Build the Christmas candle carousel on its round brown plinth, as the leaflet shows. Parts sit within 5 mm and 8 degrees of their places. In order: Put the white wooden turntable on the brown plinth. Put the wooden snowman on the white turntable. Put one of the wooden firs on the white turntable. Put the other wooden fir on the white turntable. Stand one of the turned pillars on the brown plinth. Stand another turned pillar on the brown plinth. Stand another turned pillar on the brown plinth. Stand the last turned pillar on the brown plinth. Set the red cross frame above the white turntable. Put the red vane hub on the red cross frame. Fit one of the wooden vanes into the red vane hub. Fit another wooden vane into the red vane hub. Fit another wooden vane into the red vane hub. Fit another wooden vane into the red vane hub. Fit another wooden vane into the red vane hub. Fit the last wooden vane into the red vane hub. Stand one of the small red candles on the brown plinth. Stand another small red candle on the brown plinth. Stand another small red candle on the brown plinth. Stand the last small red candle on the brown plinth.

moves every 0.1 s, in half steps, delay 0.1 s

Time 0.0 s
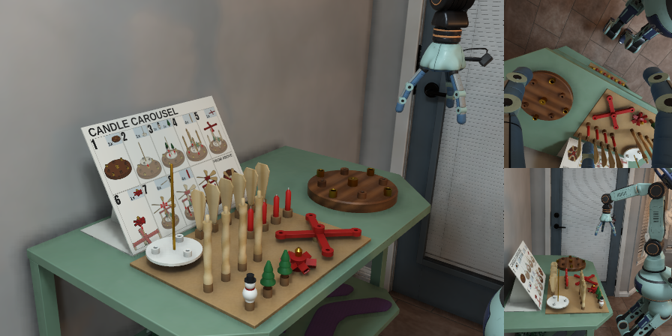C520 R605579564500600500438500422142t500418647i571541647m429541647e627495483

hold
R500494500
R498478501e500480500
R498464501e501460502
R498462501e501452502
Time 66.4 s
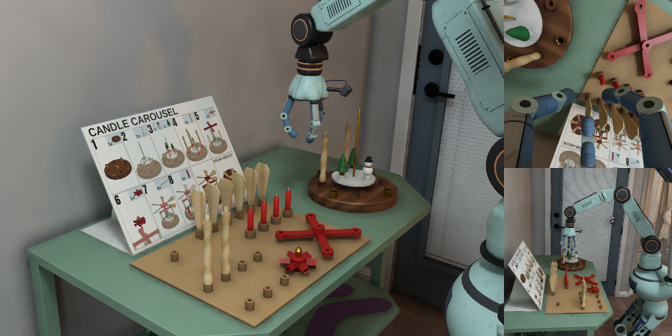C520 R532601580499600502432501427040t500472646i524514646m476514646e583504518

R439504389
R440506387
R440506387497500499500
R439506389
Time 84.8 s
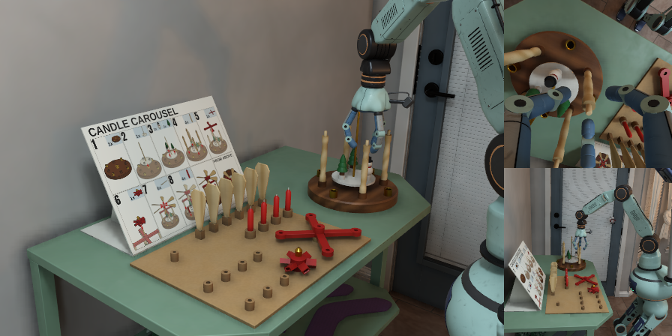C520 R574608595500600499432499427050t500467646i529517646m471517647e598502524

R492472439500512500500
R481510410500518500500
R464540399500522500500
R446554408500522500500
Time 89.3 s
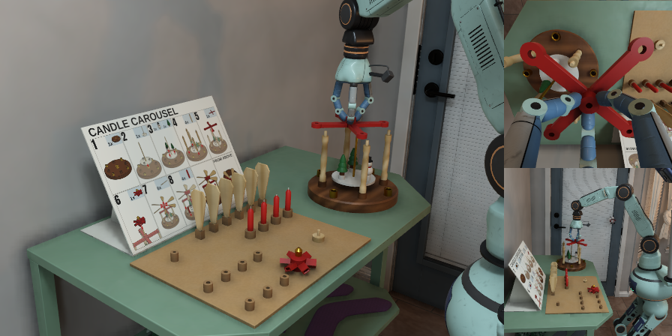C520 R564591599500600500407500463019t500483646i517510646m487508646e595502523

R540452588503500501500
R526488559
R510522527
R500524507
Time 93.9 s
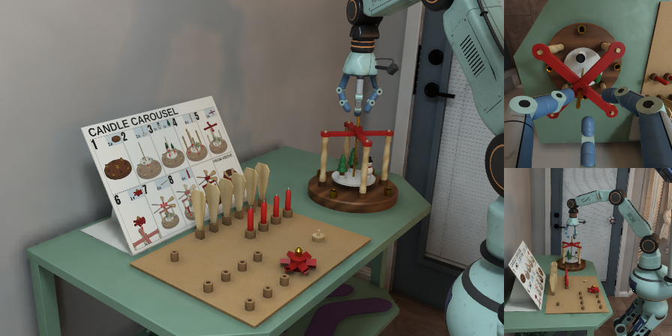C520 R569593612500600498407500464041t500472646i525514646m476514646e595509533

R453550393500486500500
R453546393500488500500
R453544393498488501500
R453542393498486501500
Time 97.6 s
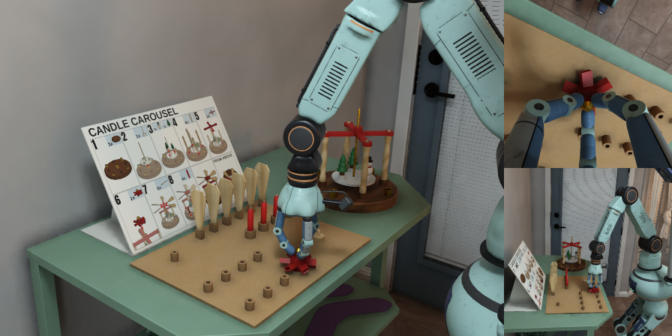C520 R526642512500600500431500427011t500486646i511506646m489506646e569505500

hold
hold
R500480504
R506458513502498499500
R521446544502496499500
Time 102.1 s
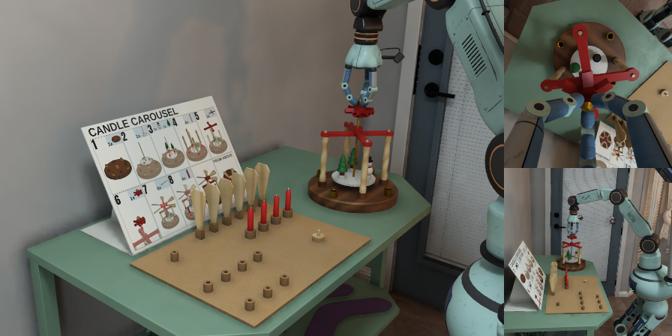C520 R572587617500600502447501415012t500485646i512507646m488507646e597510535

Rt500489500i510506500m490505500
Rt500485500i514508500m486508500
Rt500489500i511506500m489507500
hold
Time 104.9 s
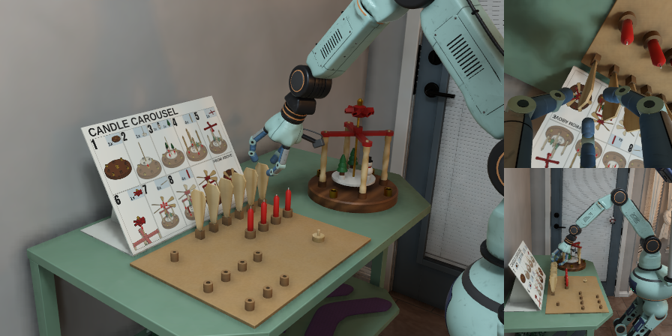C520 R510622586464588530438501421043t500470647i525515647m474515647e577508520

R489528509502500499500t500506500i495497500m505497500
R491522508t500506500i495497500m505497500
R493516507t500505500i495497500m505497500
Rt500506500i495497500m505497500
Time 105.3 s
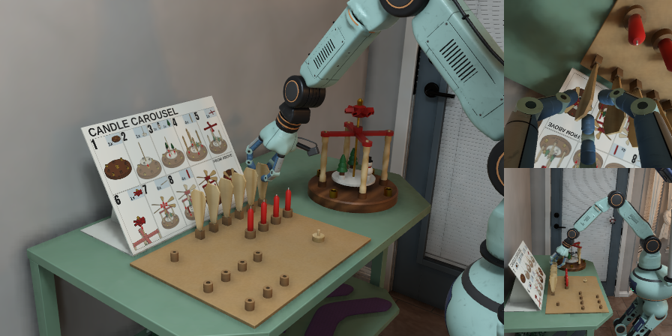C520 R507627588464588531438502421030t500478647i519511647m479512647e574512523

Rt500506500i495497500m505497500
Rt500506500i495497500m505497500
Rt500506500i495497500m505497500
Rt500506500i495497500m505497500
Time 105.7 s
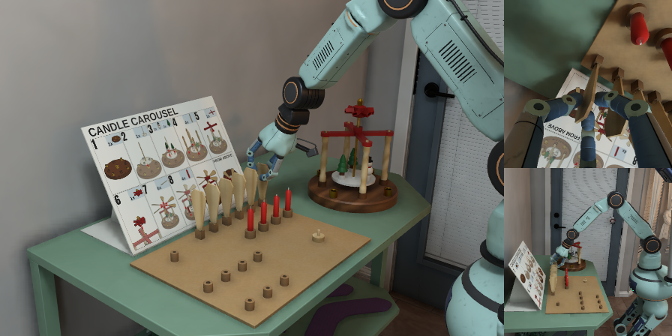C520 R507628588464588531438502421016t500485647i514508647m485509647e573513524

Rt500506500i495497500m505497500
Rt500506499i494497499m505497499
Rt500501499i499499499m506497499
Rt500500499m506496499
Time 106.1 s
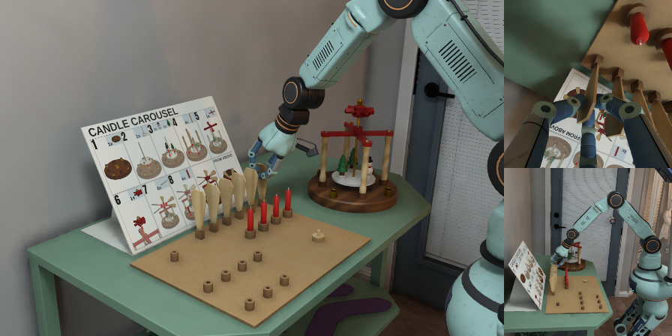C520 R507628588464588531438502421006t500490648i509506648m490507647e573513524

hold
R500498500t500504498i497497498m502498498
R500482500t500508497i492495496m505496496
R502466503501500497500t500512494i487492493m510493493
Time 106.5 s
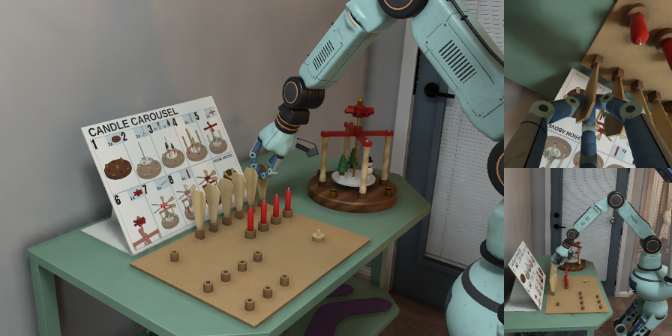C520 R507626588464588531438502421004t500489647i508505646m493505647e574512523

R516456514507494488500t500513494i487492492m512491492
R533460526513488475500i489492493
R548470531520484464500t500512494
R559482529524480456500
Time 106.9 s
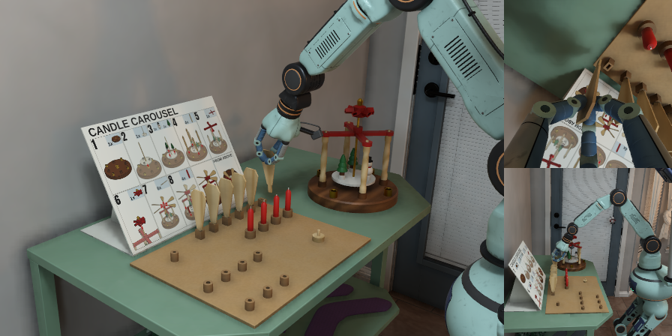C520 R513619592474590535444515418001t500490647i506505646m494505646e576510521

R561482518529480453500
R562476508533478451500
R559472496534480452500
R558470487533480455500
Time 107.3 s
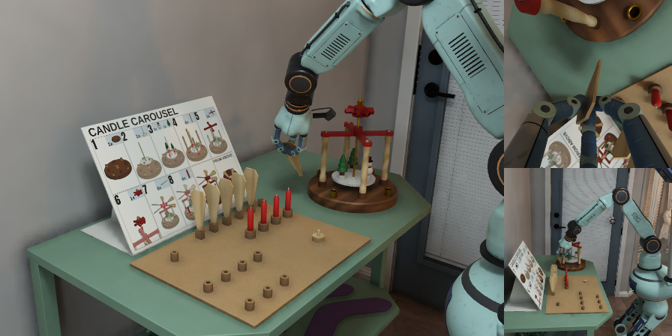C520 R528613596500584555472553420001t500490647i506505646m494505646e577506516

R556468481534480457500
R555470474536480456500i491491494m511490492
R552470469539478456500
R548468464540476458500
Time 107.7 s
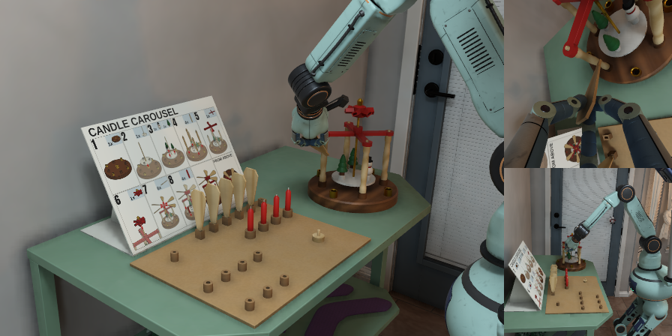C520 R539607592512567574500574433001t500490647i506505646m494505646e579503511

R545470459539476461500
R542470454540474465500
R542472454541474467500
R541474460537474469500
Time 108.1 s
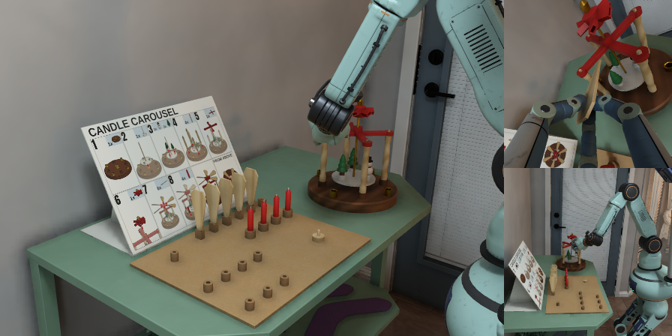C520 R550598583509534594536587465001t500490647i506505646m494505646e579500504

R531484490523484480500
R522494517510494494500
R512500519503500498500
R505502508
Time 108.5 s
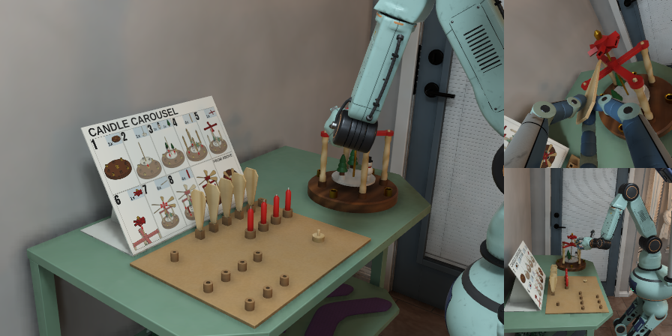C520 R555595583504523597545586478001t500490647i506505646m494505646e579500505

hold
hold
R504500510504502502500t500512493i491491493m510489492
R507498522507502503500
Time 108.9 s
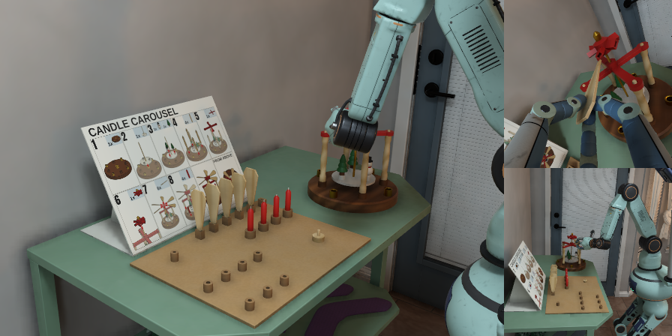C520 R555595583504523597545586478001t500490647i506505646m494505646e579500506

R510498527
R512498526
R514500522i492491494
R513500520
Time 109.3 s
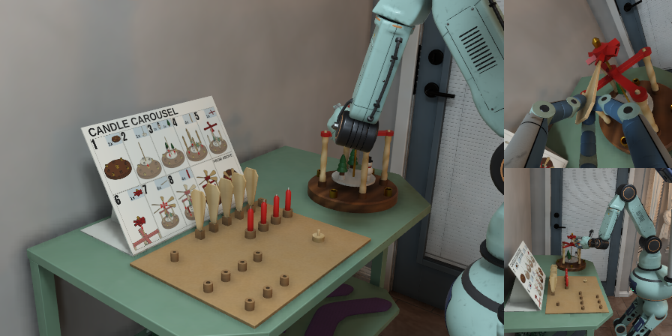C520 R557595589505520598544587480001t500490647i506504646m494504646e579502509

R507500515
Rt500512494i488493492m512492492
hold
hold
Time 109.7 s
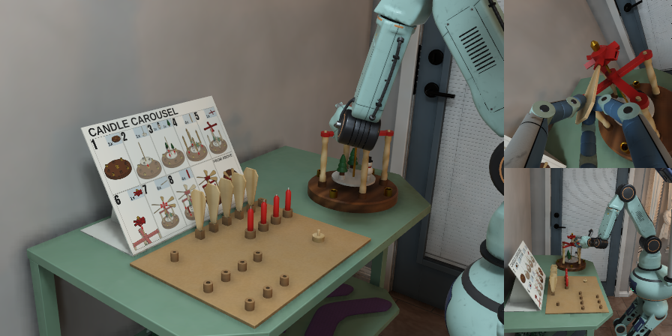C520 R559595591505520598544587480001t500490647i506505646m494504646e580502510

R487500509501514502500
R471502518503530501500
R456504528503542498500
R453504537503550498500
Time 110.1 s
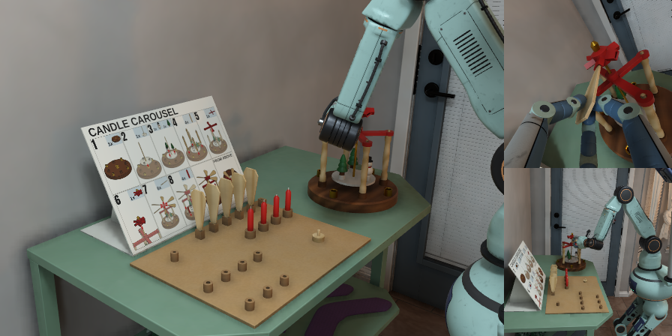C520 R555595594519519596541588475001t500490647i506505646m494505646e576504511

R454506543503556498500
R457506549502556496500
R464506551502554496500
R471504554503552498500
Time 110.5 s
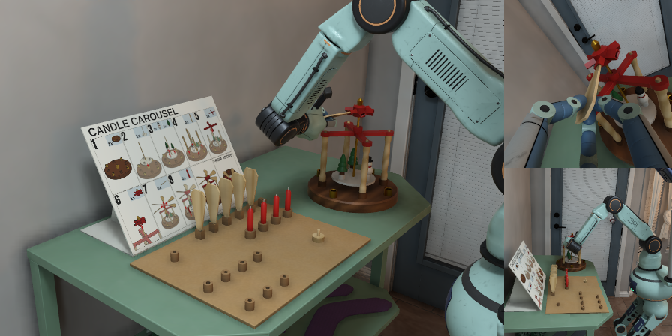C520 R547596603557516581529587461001t500490647i506505645m494505646e561520518

R478502554503550498500
R482502554503548498500
R489502545503538498500
R494500535501528497500
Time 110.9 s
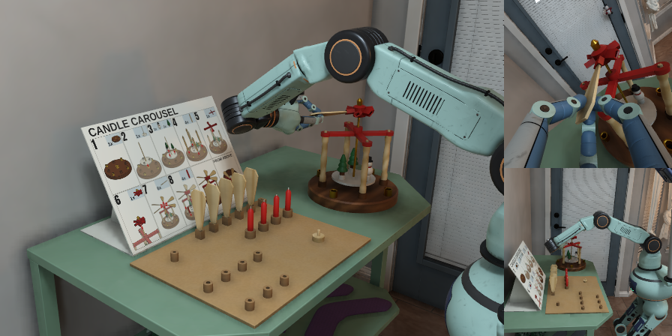C520 R543597614585514551514587453001t500490647i506505645m494505646e551551533

R497498518502514499500
hold
hold
hold
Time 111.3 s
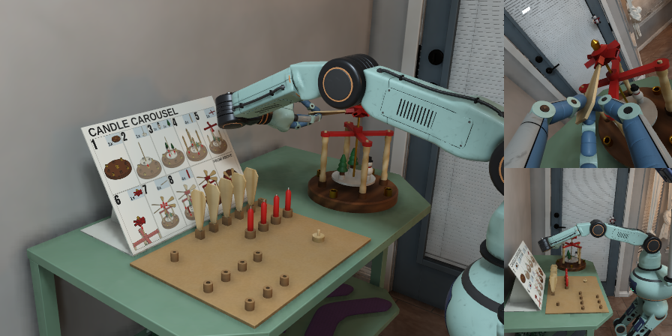C520 R543597616588514546511587453001t500490647i506505645m494505646e550558536

R500500500500500500500t500509496i491494495m509494494
R500502500t500503498i497498498m503498498
Rt500499500i501501500m499501500
Rt500497500i503501500m497501500
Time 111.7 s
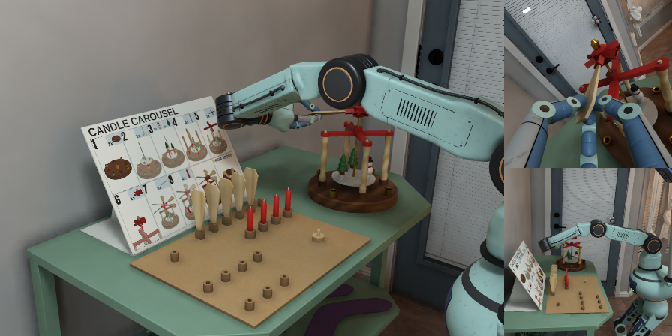C520 R543598616588514546511587453003t500489647i506505646m493505646e550559536

R500500500t500495500i504502500m496502500
Rt500483499i514507500m485507500
Rt500482499i517509500m483509500
Rt500488500i515507501
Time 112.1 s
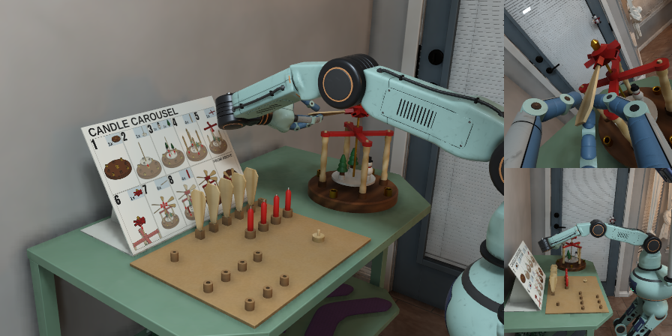C520 R543598616588514546511587453022t500478647i514509646m485509646e550559536

hold
hold
R490498485
R479492471
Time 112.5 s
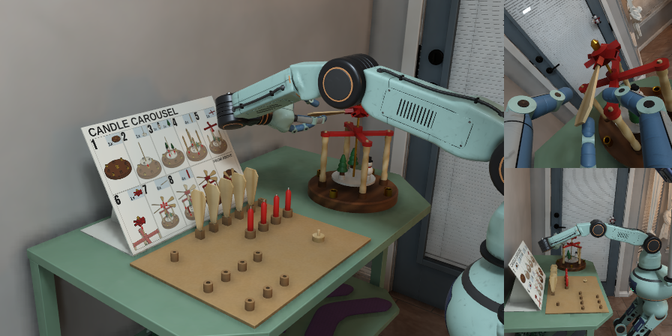C520 R542598616588514546511587453044t500470647i525515647m475515646e550559536

R468476468498498511500
R459460474493496523500
R460458490489492538500
R463466505486490549500
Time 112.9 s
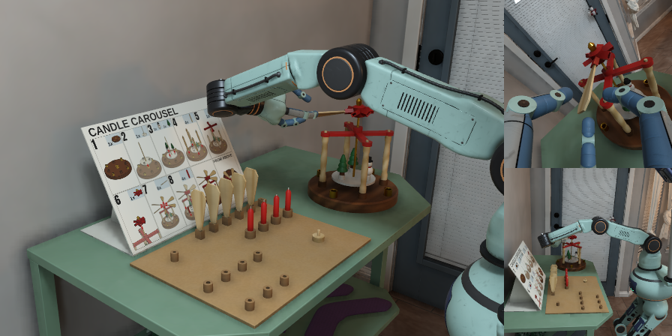C520 R535592610584525547502587450044t500470647i526515647m474515646e549553531

R462486500485490555500
R461506487484490557500
R460526471486490559500
R459538462487490558500
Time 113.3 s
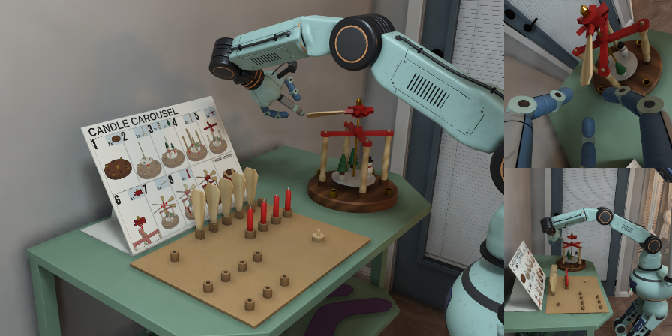C520 R526592608563561548473575440044t500470647i526515647m474515646e554538528

R458550453486490559500
R459556448486490559500
R463556445486490559500
R462554441486490559500
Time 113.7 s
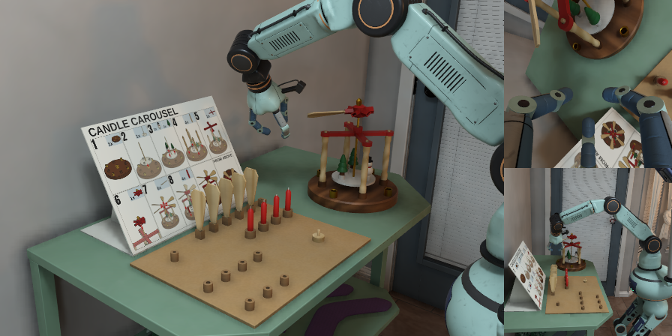C520 R516604598528585545450552431044t500470647i526515647m474515646e562521522

R463550438486492559500
R465544434486492556500
R471536428486492556500
R476530430488492552500
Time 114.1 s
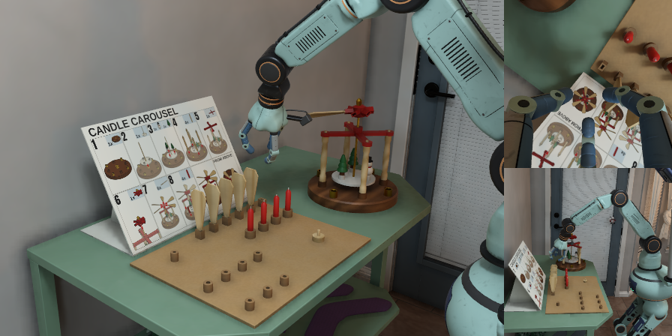C520 R507614583487592536439521424044t500470647i526515647m474515646e571510516

R483526459494496535500
R487528487497498518500
R493522500
hold
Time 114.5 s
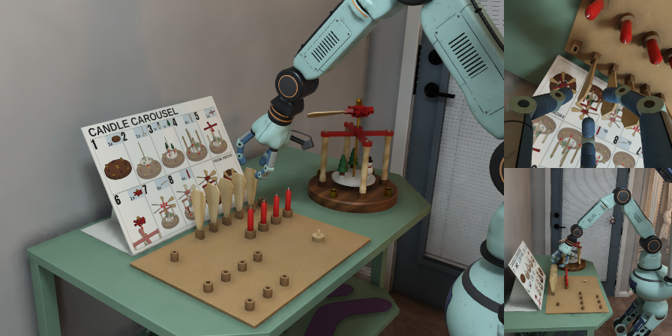C520 R503620576465588532438504422044t500470647i526515647m474515646e575507514

hold
hold
R495512503498500501500t500506500i496498500m504497500
R491524508
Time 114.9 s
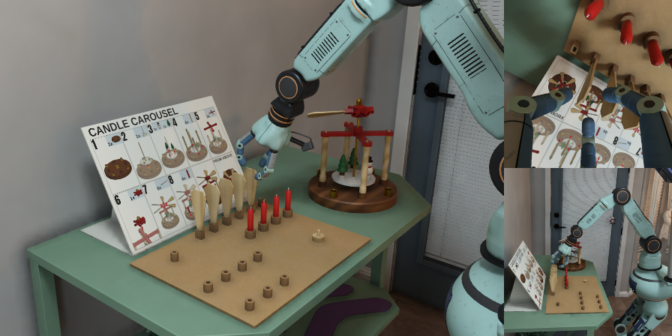C520 R503621576465588531438503422042t500471647i525514647m475515646e574508515

R489530512t500506500i495498500
R489528512t500506500i495498500m504498500
R492524510t500506500i496497500m504498500
R494518506t500506500i496497500m504498500
